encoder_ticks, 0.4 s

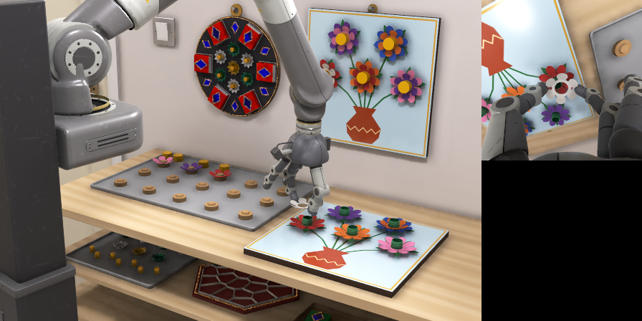R joints 16 52 -2 101 0 32 -107, 581 -149 884, 0 4 -100, 26 97 4, 50, tips 0 -38 176, 30 115 165, 0 35 178, -30 115 165. Torso joints 903. Base. Camera -680 -1134 1527, 69 65 -32, 69 -72 1
2227,2645,2028,3193,2046,2411,829,50,0,-38,176,30,115,165,0,35,178,-30,115,165,903,0,0,2048

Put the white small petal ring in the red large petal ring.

2246,2666,2034,3187,2046,2393,818,35,0,-36,175,30,115,165,0,32,177,-30,114,165,903,0,0,2048
